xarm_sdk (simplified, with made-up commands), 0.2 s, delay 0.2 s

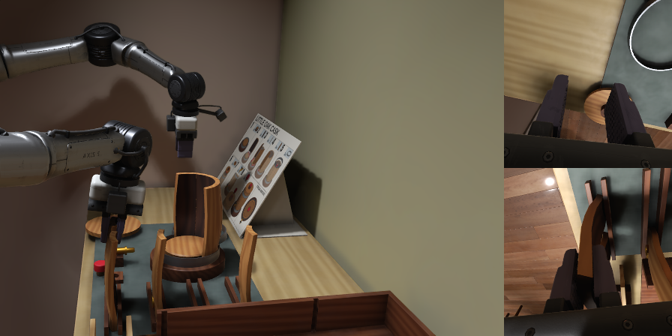R 424 -319 159, -15 0 -99, 99 -1 -15, 13. L 605 121 211, 0 14 -99, 0 -99 -14, 40. Base. Camera 446 -1243 548, 24 93 -27, 97 -23 6
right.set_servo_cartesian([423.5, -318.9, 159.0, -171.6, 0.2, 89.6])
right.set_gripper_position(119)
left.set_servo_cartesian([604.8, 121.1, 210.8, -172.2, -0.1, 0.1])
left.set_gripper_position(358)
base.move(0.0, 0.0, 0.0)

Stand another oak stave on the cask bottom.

right.set_servo_cartesian([423.8, -317.9, 185.1, -171.6, 0.2, 89.1])
right.set_gripper_position(4)
left.set_servo_cartesian([604.4, 121.4, 210.5, -172.3, -0.1, 0.1])
base.move(0.1, 0.0, 0.0)
